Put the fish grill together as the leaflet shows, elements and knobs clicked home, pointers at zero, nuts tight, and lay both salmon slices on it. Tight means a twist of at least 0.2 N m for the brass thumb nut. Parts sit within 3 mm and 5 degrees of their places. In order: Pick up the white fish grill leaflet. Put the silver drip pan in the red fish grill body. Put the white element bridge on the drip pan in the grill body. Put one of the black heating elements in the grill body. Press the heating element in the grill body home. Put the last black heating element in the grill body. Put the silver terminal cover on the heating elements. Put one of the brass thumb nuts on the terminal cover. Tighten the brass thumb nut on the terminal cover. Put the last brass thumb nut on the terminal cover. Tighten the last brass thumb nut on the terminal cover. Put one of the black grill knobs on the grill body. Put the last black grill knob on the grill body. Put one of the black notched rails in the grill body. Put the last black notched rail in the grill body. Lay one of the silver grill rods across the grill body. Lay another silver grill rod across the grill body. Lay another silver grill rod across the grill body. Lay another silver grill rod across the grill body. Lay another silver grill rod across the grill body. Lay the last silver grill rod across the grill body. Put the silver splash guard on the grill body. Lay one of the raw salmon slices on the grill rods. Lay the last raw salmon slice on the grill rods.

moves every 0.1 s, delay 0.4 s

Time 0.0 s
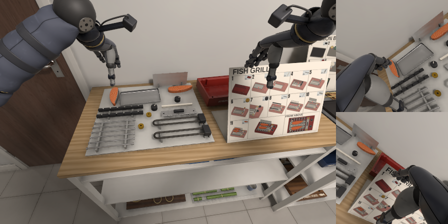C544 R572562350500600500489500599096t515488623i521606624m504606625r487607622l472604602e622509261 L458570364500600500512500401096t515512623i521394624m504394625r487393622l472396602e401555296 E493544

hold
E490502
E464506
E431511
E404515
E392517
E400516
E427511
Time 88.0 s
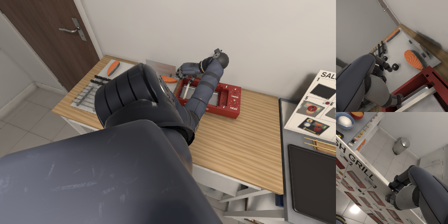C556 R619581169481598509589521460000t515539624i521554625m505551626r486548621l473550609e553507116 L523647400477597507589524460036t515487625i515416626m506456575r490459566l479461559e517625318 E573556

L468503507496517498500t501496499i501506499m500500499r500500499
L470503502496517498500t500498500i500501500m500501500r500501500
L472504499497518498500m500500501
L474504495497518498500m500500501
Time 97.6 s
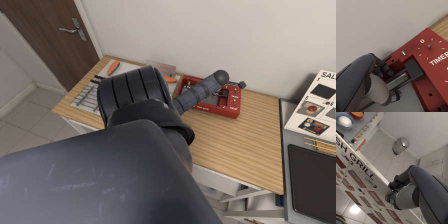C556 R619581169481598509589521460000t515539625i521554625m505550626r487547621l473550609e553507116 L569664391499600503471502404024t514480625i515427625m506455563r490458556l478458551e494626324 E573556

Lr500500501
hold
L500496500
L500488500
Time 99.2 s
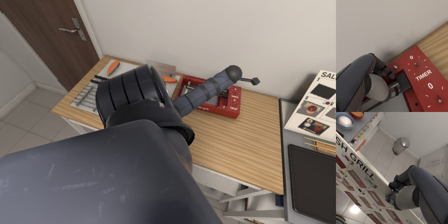C556 R619581169481598509589521460000t515539624i521554625m504550626r488547622l473550609e553507116 L581657388500600500470500405007t515468625i515437626m506457574r490460566l478461559e504624326 E573556

Lt500494500i501506500
Lt500497499i501504499
Lt500492497i501507497m500500499r500500499
L500502500t501487495i502512495m500500497r500500497l501500498
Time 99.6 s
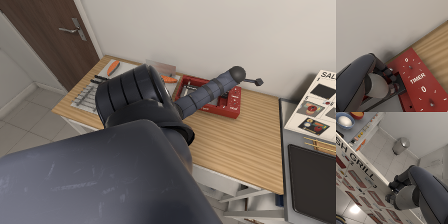C556 R619581169481598509589521460000t515539624i521554625m504550626r488547622l473550609e553507116 L583657387500600500470500405000t515462625i516444626m506456574r490460566l478461559e505624326 E573556

L500505500t500495499i500502499
L499506500t500498499i500499500m500500497r500500497l500500498
L499506500m500500499r500499500
L500506500t500497499m500500501r500500501l500500501
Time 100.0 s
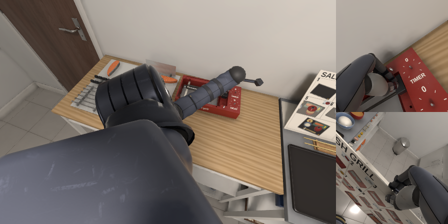C556 R619581169481598509589521460000t515539624i521554625m504550626r488547622l473550609e553507116 L583657387500600500470500405000t515460625i517449626m506456574r490460566l478461559e505624326 E573556

L499508500m500500503r500500502l500500502
L499510500t500494499i500501500
Rm500494497 L499512501t501496499i500499500
L499514501t501492498i501504499
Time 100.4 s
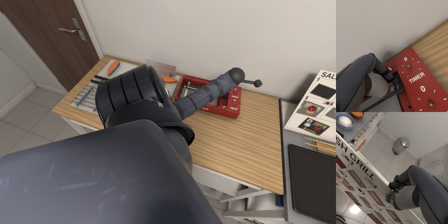C556 R619581169481598509589521460000t515539624i521554625m504550626r488547622l473550609e553507116 L583659387500600500470500405000t515461625i517450625m506456571r490460563l479461557e505624325 E573556

L499517501t502485494i502512495m500500497r500500498l501499498
L499519501t502488496i502509497r500500497
L500503503t503481493i503516493m500500497l501500497
Lt503480493m500500497r500500497l500500498
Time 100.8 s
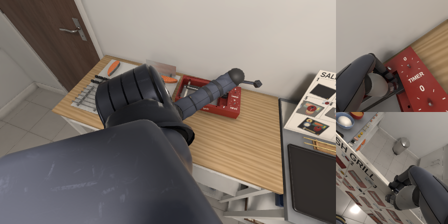C556 R619581169481598509589521460000t515539624i521554625m504550626r488547622l473550609e554507117 L583659388501600501470501405000t514460625i517449626m506456574r490460565l478461559e506625326 E573556

L501503504500500500500t503482493m500500497r500500497l500500498
Lm500500497l500500498
Lt504480493i503516493m500500497r500500497l500499498
Lm500500497l500499498
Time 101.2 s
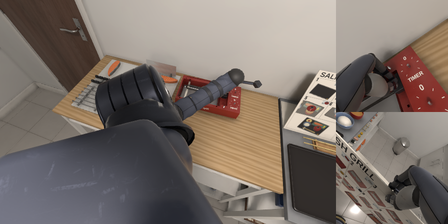C556 R619581169481598509589521460000t515539624i521554625m504550626r488547622l473550609e554507118 L583659388500600500470500405000t514458624i517449625m506456571r490460562l479460557e506625326 E573556

L499498500t503484494i503514494m500500497r500499497l500499498
L498489500500500501500t502495498i501504498m500500497l500499498
L499484501t502498499i499502499m500499499r499498500l500499499
L500489500t501497499i497503499m500500502r499499502l500500501
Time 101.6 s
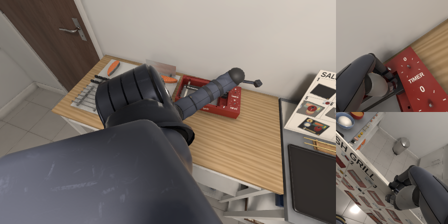C556 R619581169481598509589521460000t515539624i521554625m504550626r488547622l473550609e554507117 L583659388500600500470500405000t513458624i517450625m506456567r491460559l479460554e506624326 E573556

Lm500500503l501501502
Lt501496498m500500503r500500502l501501502
Lm500500502
Lt502496498r500500501l500500501
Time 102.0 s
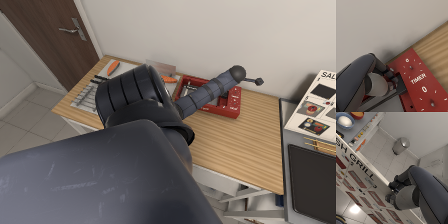C556 R619581169481598508589521460000t515539624i521554625m504550626r488547622l473550609e553507116 L583656387500600500470500405000t513458624i519448626m506456563r490459557l478459552e505624325 E573556

L499499500i501503499m500500501
L499494500
L497489499t501498499i500501499m500500501r500500501l500500501
L494486498t501508500i499492501m500500503r500500502l501501502
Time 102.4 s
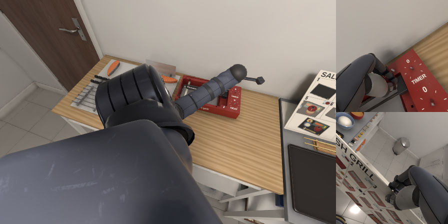C556 R619581169481598509589521460000t515539624i521554625m504550626r488547622l473550609e553507116 L583655387500600500470500405000t513459624i518448626m506456567r490458560l479459554e506624326 E573556

L485487496t501521501i498479502m500500505r500500503l501502503
L472491491t501524500i498476500m500500505r500499503l500501503
L462496487t500517500r500500502l500501502
L455500485500501500500r500500502l500500502
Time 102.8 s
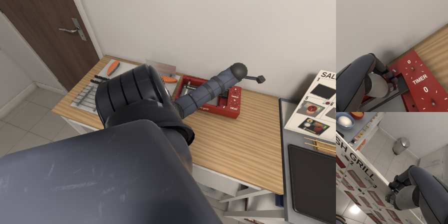C556 R619581169481598509589521460000t515539624i521554625m504550626r488547622l473550609e553507116 L582652387500600500470500405000t513459624i518448626m506456568r490458560l478459554e506624326 E573556

L451503484t500502500i499498499
L450504483r500501501
L451504483499501500500r500501501e451500481
L451505483t501499500i500501500e451497479
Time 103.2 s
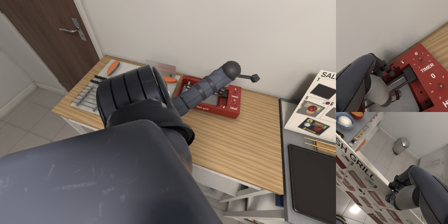C556 R619581169481598508589521460000t515539624i521554625m504550626r488547622l473550609e553507116 L571648383500600500470500405025t514481624i516425626m506456574r490458564l478461558e496626324 E573556

L451504483r500501501e453495475
L451504483e454492472
L451504484
L451504484500501500500
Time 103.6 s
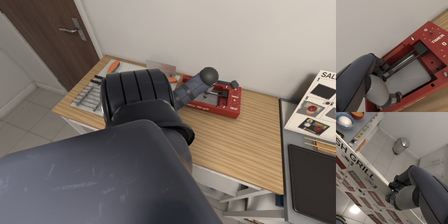C556 R619581169481598509589521460000t515539624i521554625m504550626r488547622l473550609e553507116 L550650376500600500469500405029t514483624i515423625m506456574r490459565l479461559e474628316 E573556

L450504483
L450504483e458475464
L451504483e453463472
L451504483e456457472
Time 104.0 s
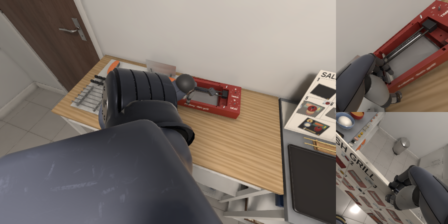C556 R619581169481598509589521460000t515539624i521554625m504550626r488547622l473550609e553507116 L528652368500600500468500405027t515483624i515424625m506456574r490460566l479461559e454625304 E573556

L450504484499501500500e466460465
L451504484e477466458
L452504483500501500500
L453504483
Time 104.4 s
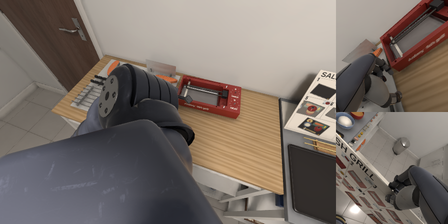C556 R619581169481598509589521460000t515539624i521554625m504550626r488547622l473550609e553507116 L506653361500600500468500405027t515482624i515424625m506456574r490460566l479461559e434613289 E573556

L458504486e495475465
L468503490e506492468
L480502494e507499478
L492501498
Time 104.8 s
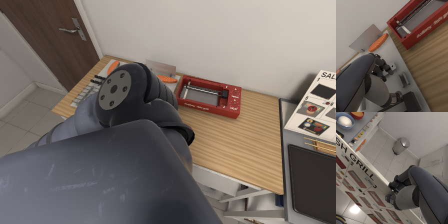C556 R619581169481598509589521460000t515539624i521554625m504550626r488547622l473550609e553507116 L484655353500600500466500406027t515482624i515424625m506456574r490460566l479461559e422596272 E573556

hold
hold
hold
L500509500e499501503
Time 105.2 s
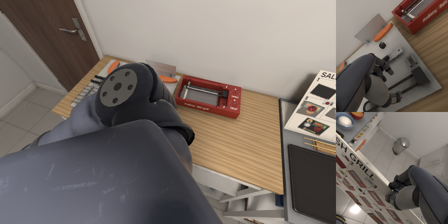C556 R619581169481598509589521460000t515539624i521554625m504550626r488547622l473550609e554507116 L470656348500600500466500406027t515482624i515424625m506456574r490460566l479461559e422589259 E573556

L501518500e499502506
L501521500e498502508
L500520500e498501508
Rt500515495m500495498r500498499 L500516500e498501507
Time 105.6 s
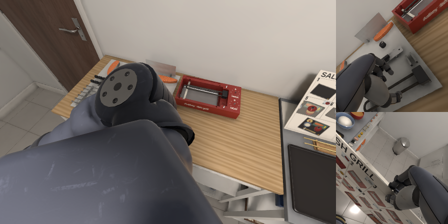C556 R619581169481598508589521460000t515539624i521554625m504550626r488547622l473550609e553507116 L470656348500600500466500406027t515482624i515424625m506456574r490460566l479461559e422589258 E573556

L500512500t500497500i500504500e499502506
L500508500t500496500e499501504
Li500504500e498498504
Lt500497500i500504500
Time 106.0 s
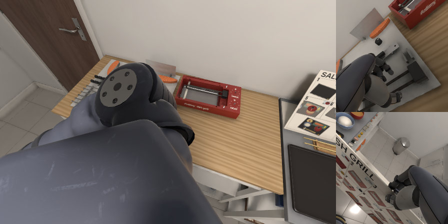C556 R619581169481598509589521460000t515539624i521554625m504550626r488547622l473550609e553507116 L470664348500600500466500406027t515482624i515424625m506456574r490460566l479461559e421590262 E573556

Lt500497500i500504500
Li500505500
Lt500499500i500502500
Lt500495499i500506498m500500499r500500498l500500499
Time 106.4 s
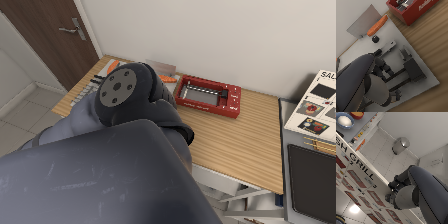C556 R619581169481598509589521460000t515539625i521554625m503550626r488547622l473550609e553507116 L470668348500600500466500406022t515479624i515428625m506456574r490460566l479461559e420590264 E573556

Lt501491498i501510497m500500497r500500497l501500497
Li501509498r500500497
L499496500t500490498i501509498m500500497r500500497l501499497e501500498
L500491500m500500497r500500497e501499495
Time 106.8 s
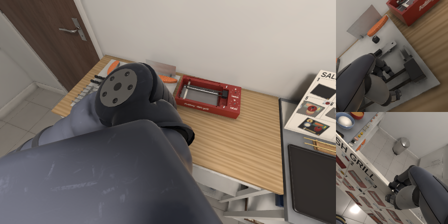C556 R619581169481598509589521460000t515539625i521554625m503550626r488547622l473550609e553507116 L470668348500600500466500406020t515478624i515430626m506456574r490460566l479461559e420590264 E573556

L500486500m500500497r500500497l500500498e502499493
L501481501m500500497r500500497l500500498e502500493
L507475504
L515472509m500500497r500499497l500499498
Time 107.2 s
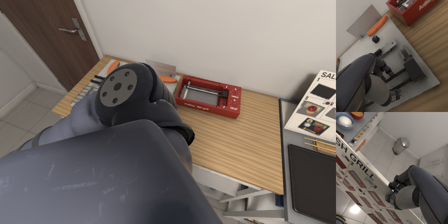C556 R619581169481598508589521460000t515539625i521554625m503550626r488547622l473550609e553507116 L470667348500600500466500406019t515477624i515431625m506456571r490460563l479461556e420590263 E573556

L528481517
L540492524m500500497l500499498
L545497525m500499498r500499499
L546497524500499501500
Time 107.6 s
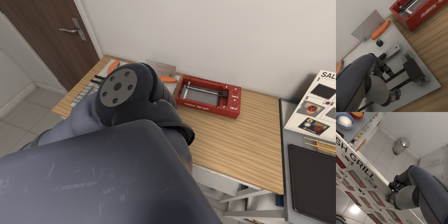C556 R619581169481598509589521460000t515539625i521554625m503550626r488547622l473550609e553507116 L471659349500600500466500406019t515477624i515431625m507456567r490460559l479460554e421589262 E573556

L547496522
L547495519500499500500m500500499r499499499l500499500
L547493517
L548492516
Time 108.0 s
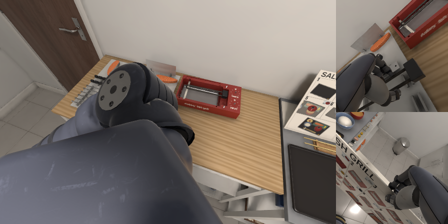C556 R619581169481598509589521460000t515539625i521554625m503550626r488547622l473550609e553507116 L487654358500600500466500406019t515477624i515431625m507456564r490459557l478459551e425601275 E573556

Rt499515494m501494497r500499499 L548492515
L548491514500499500500
L549489511
L549487509
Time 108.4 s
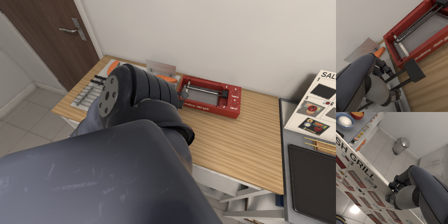C556 R619581169481598509589521460000t515539625i521554625m503550626r488547622l473550609e553507116 L508652367500600499468499405019t515477624i515431625m507455563r490458556l478458551e438616293 E573556

L549487507
L549486505501499500500
L549487504
L547492503e542499518
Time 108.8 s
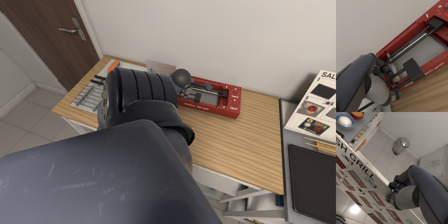C556 R619581169481598508589521460000t515539625i521554625m504550626r487547621l473550609e553507116 L530648372500600499468499405019t515477624i515431625m507455562r490458556l478458551e456624310 E573556

L537510501500500499500e529500507
L525528500e516503496
L513531500e505505492
L503523500e498503493
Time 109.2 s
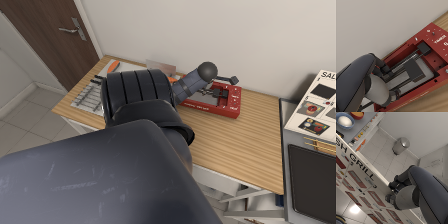C556 R619581169481598508589521460000t515539624i521554625m504550626r487547621l473550609e553507116 L551642375499600500469500405019t515477624i515431625m507455562r490458556l478458551e477626321 E573556

L498513499
hold
hold
L500500500
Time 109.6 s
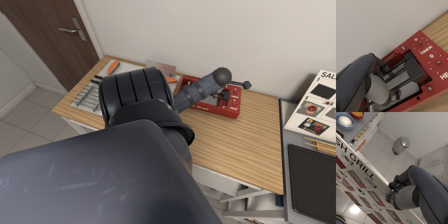C556 R619581169481598508589521460000t515539624i521554625m504550626r487547621l473550609e553507116 L564652376500600500470500405019t515477624i515431625m507455562r490458556l478458551e485627321 E573556

hold
L501503501498499502500
L501506501497499504500
L502509502497499504500
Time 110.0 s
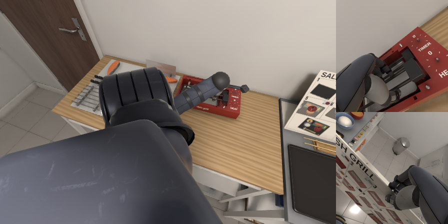C556 R619581169481598509589521460000t515539624i521554625m504550626r487547621l473550609e553507116 L564654376500600500469500405019t515477624i515431625m507455562r490458556l478458551e484628321 E573556

L501510501497499503500
L501511500498500502500
L500511500
L499507500
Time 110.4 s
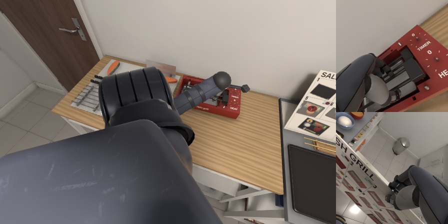C556 R619581169481598509589521460000t515539624i521554625m504550626r487547621l473550609e553507116 L564656376497600498470497405019t515477624i515431625m507455562r490458556l478458551e486628321 E573556

hold
hold
Rr499500500
hold
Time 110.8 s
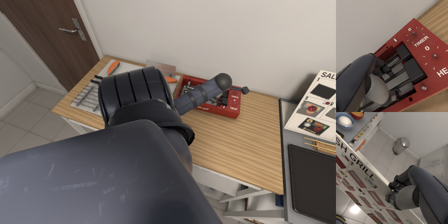C556 R619581169481598509589521460000t515539624i521554625m504550626r487547621l473550609e553507116 L564661376494600495471493405019t515477624i515431625m507455562r490458556l478458551e488628321 E573556

L499500501500500499500
L499502501499500498500t502491499r500499499
L499505500
L500506500
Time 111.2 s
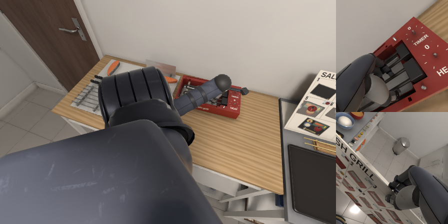C556 R619581169481598509589521460000t515539624i521554625m504550626r487547621l473550609e553507116 L564662376494600495471493405019t515477624i515431625m507455562r490458556l478458551e488628321 E573556

hold
L500501500
hold
hold
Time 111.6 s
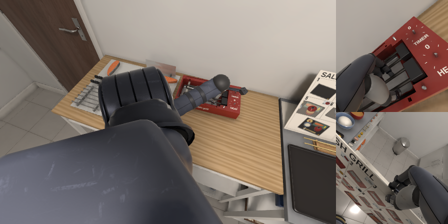C556 R619581169481598509589521460000t515539624i521554625m504550626r486547622l473550609e553507116 L564663376496600494471493405019t515477624i515431625m507455562r490457556l478458551e487628321 E573556

Lt500493499i501506499
Lt500497500i500502500
Lt500501500i500499500
Lt500502500i500498500
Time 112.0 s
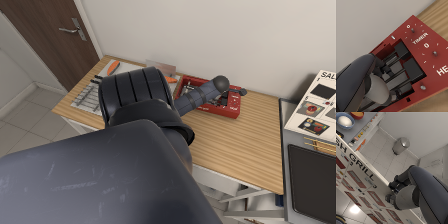C556 R619581169481598508589521460000t515539624i521554625m504550626r486547622l473550609e553507116 L564664376496600494471493405019t515478624i515431625m507455562r490457556l478458551e487628320 E573556

Lt500503500i500498500
hold
Lt500501500i500499500m500500501r500500501
Rt498515495m501493496r501499500 Li500498500m500501505r500501502l500500503
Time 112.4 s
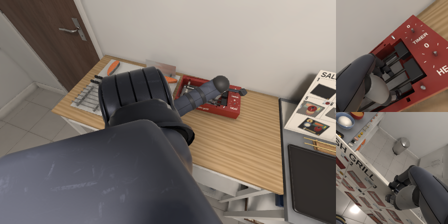C556 R619581169481598508589521460000t515539624i521554625m504550626r486547622l473550609e553507116 L564664376496600494471493405021t515478625i515430625m507455562r490457556l478458551e487628320 E573556

Lm500502507r500502506l501502505
Lm500502508r500501504l501503504
Lm500500506r500503504l501502504
Lm500499504r500502503l500501504
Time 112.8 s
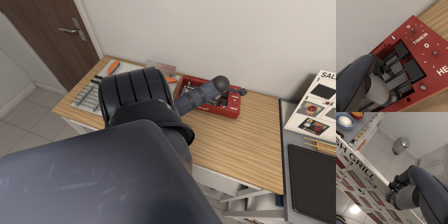C556 R619581169481598509589521460000t515539624i521554625m504550626r486547622l473550609e553507116 L564664376496600494471493405024t515481625i515428625m507455563r490457556l478458551e487628321 E573556

Lr500501503l500500503
L500499500m500500502
L500492500r500500502
L500485500t500495500i500504500r500499502
